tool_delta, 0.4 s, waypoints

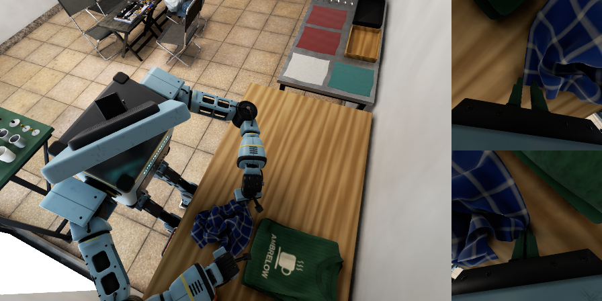R -59 1039 78, -8 99 14, 49 16 -86, 2. L 35 1027 327, -11 99 -3, -97 -11 -22, 17. Base. Camera 1852, -5 86 51, 100 5 0

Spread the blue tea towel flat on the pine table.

R499497504501499500498 L499519485511500500519 B500500500
